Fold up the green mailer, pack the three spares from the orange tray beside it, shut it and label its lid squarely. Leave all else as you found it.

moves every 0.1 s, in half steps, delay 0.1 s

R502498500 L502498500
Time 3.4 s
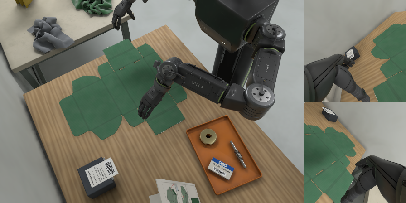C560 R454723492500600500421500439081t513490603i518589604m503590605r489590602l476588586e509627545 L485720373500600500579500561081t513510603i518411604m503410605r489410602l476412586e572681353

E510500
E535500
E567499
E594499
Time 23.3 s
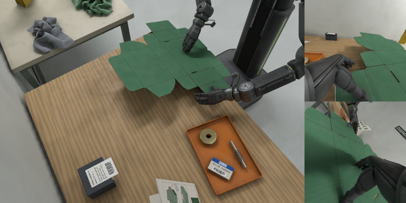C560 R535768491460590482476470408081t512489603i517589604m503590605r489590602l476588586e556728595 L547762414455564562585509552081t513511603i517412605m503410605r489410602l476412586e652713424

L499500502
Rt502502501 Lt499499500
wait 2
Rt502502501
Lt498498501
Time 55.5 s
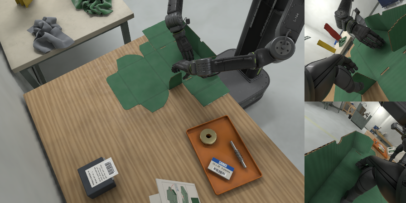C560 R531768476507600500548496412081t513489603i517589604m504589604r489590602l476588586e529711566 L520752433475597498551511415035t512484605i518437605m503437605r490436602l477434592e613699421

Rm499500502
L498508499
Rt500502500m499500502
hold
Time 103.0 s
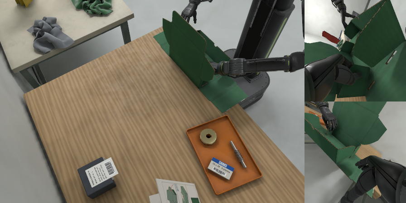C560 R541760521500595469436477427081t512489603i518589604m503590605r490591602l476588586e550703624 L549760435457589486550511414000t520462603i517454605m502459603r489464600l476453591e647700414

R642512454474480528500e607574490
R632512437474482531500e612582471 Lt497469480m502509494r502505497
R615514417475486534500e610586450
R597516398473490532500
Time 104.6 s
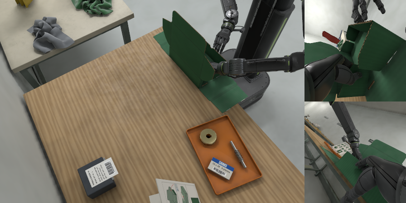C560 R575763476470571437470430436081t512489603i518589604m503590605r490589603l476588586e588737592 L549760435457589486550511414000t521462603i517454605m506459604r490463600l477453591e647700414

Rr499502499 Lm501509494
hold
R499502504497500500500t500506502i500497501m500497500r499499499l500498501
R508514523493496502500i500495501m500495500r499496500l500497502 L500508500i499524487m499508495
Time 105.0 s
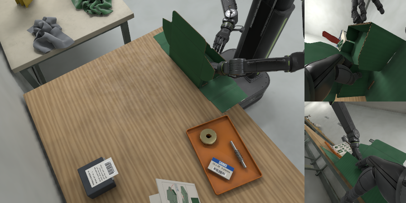C560 R575762475471572437470431435081t512489603i518589604m503590605r490588603l476588586e588737592 L549760435457589486550511414000t520462603i517454605m505459604r490463600l477453591e647700414

R516526542488492503500r500495500
R518530556491488498500i500500499m500501500l500498501
R510528560498484489500t500511502i500499500m500499500l500498501
R498522563510482477500t500501500i500504499m500497500
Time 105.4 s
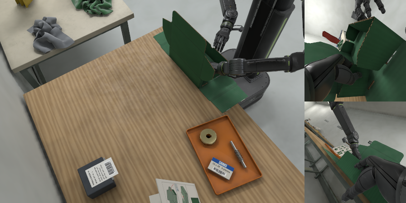C560 R576765479471569434472428437076t512495605i518581607m503585605r489584602l476585587e587735597 L549760435457589486550511414000t521462603i517454605m505458604r490463600l477453591e647700414

R487518568517482470500t500506501i500502499m500498500
R479516574521480468500t501520501i500494501m500494501
R469520582522478471500t500497499i500502499m500500499
R456528592516478479500t500506500i500501500m500497500
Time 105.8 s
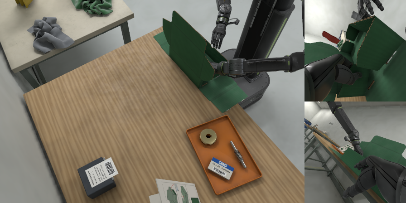C560 R576769491489576436470436429063t513505607i517578607m503583606r490583602l476583588e581730607 L549760435457589486550511414000t521462603i517454605m505458604r490463600l477453591e647700414

R446536595508480486500t500486498i500509498m500502500
R444544595504482495500i500506498m500501500e621486539
R445552596500486503500i500503498
R444554598497488510500i500501499
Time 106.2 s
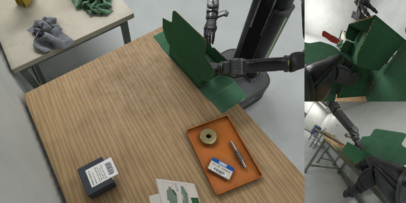C560 R568774505504580440473443422071t513499606i517582606m504583606r490583602l476583588e581724617 L549760435457589486550511414000t521462603i517454605m505459604r490463599l477453591e647700414

R434554601489492514500i500503499
R421552601483494520500
R407548600476498522500 Lt499470480m499509494
R399540594470504523500
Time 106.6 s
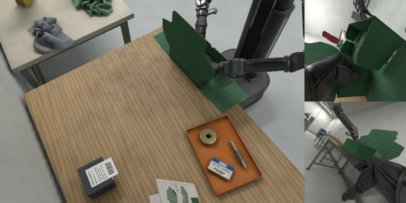C560 R557783521503578437482439423073t513496605i517580607m504583605r490583602l476583588e598725616 L549760435457589486550511414000t521462603i517454605m505458604r490463600l477453591e647700414

R394526581466512522500
R396514562464518521500
R401506538470518517500
R409502514478514513500
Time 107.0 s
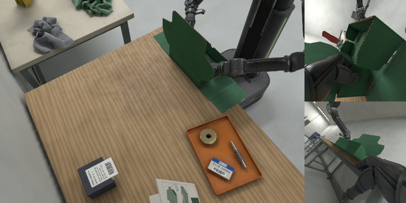C560 R541787535491565424487424436073t513496605i517580607m504583605r490583602l476583588e595730609 L549760435457589486550511414000t521462603i517454605m503459603r490463600l477453591e647700414

R417498488487508508500 Lt499470481m501510494
R428486473
R444462468499500502500e470504487
R460434473500496500500
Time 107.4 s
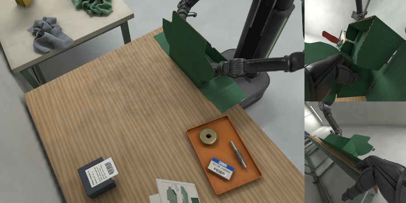C560 R528787536484556419488417445073t513496605i517580607m504583605r490583602l476583588e586734602 L549760435457589486550511414000t521462603i517454605m504459603r490463600l477453591e647700414

R475402474500492500500 L502508501
R486382472500488500500
R495376464499484502500m500501500 Lm500509494r500501500
R502382451499480502500
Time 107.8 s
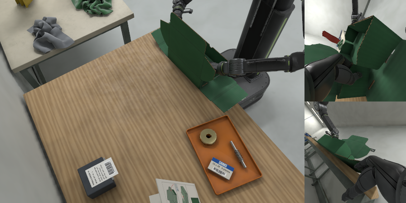C560 R521774531487556419490417444073t513496605i517580607m504582605r490583602l476583588e584731606 L549760435457589486551511414000t521462603i517455605m504459603r491464599l477453591e647700414

R507394438497476500500
R510406430497474500500m499502500e452490507 Lr500502499
R512422427498476499500i501506498m499502500e452496494 Lt499467477i499523488m501506496r500500501
R514436425500476500500i501508497m500501500
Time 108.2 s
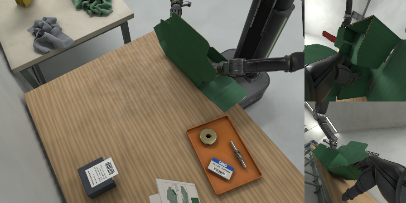C560 R522756522497556417497417444073t513496605i517579607m503583605r490583602l476583588e578728611 L549760435457589486551511415000t521462603i517454605m503460603r490464599l477453591e647700414

R516450422500478500500i501508497 Lr500501500
R519462422499478502500i501508496m501499500
R520474420499480502500i501508496
R522484421500480500500i502507495 Lr500498501
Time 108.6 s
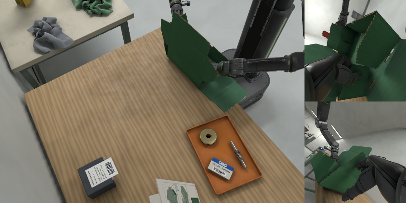C560 R524747510507556418505417444075t513496605i517582606m503584605r490583602l476583588e570728608 L549760435457589486551511415000t521462603i517454605m506459603r490465600l477453591e647700414

R520494423500480500500
R521502426500482500500
R518506429500484500500i502506499 Lr500501499
R518510436502486501500i503505500
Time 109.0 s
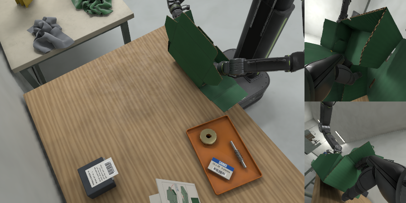C560 R527745499515556418510417445075t513496605i517583603m504583606r490583602l476583588e563730600 L549759434457589486551511415000t521461602i517454605m506461602r490464601l477453591e648699414

R514510451
R510512463i501498503
Ri500492505 Lm499501500
R507512480509500502500i499485507
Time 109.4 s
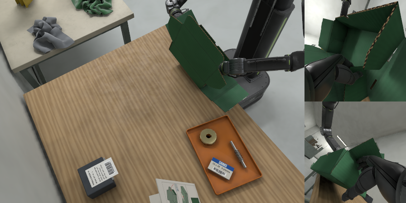C560 R529745493522553418513415449081t513496605i520596599m504583606r490583602l476583588e561731594 L548759434456589485551511415000t523462602i517457605m505464600r490465600l477453591e647699414

Ri498480508
Ri497476508
Ri497480507m500499500r500499500l500501499
R502506491t500505500i497489505m500494500r500494500l500497501
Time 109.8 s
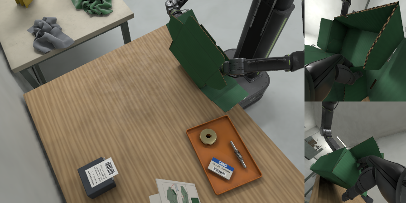C560 R529745492522552417513414450081t513496605i520598600m504582605r490583602l476583588e561731593 L549759434456589485551511414000t524462602i516457605m504465600r490465600l477453591e648699414

R494496501t500510500i498491504m500488500r500488500l501494503
R490496507t500510500m500488500r500488500l501492504
R490502507t500508499m500494500r500490500l500488503
R488514509t500508499m500495500r500495500l500492501
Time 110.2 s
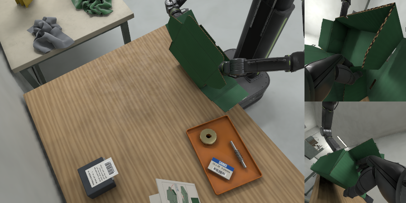C560 R529744493522553418514415449065t513504605i520592603m504572605r490572602l477578591e560730595 L549759434456589486551511414000t524461602i517457605m504464600r490465600l477453591e648699414

R487524510t500503500i498495502m500499500r500505500l500502499e502502497
R486534512t501516499i498489503m500496499l500506499
R486540515t502530494i498481504m500493498
R488546513t503535489i498478503m500491498
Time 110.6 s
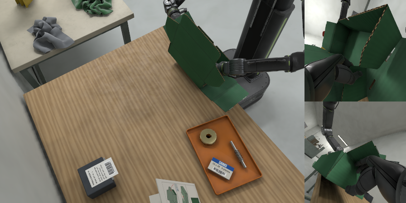C560 R526746495522554419514416447051t513513605i519585606m504568605r490573602l477575591e560730595 L549760434457589486550511414000t524461602i517456605m503463601r490465600l477453591e647700414

R490550510t502519493i499485502m500495499
R492552507t498475505i499495499m500507502r500493500l500494501
R494554505t497469508i499489497m500511503 Lm501504497
R496548505i499486496m500511502l500496500
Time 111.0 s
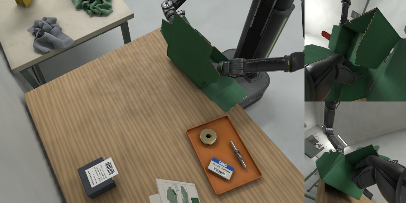C560 R524753497522554419514416448020t515537599i518579607m503560604r490573602l477574592e560731593 L549761435457589485551510414000t524461602i517456605m503462602r490465600l477453591e647700414

R498538503i500488495m500505500l500498500
R499524504m500499499 L499500502504500498500
Ri500500501l500499500 L497498500508500493500
Ri500503503m500498500 L496494499511500488500
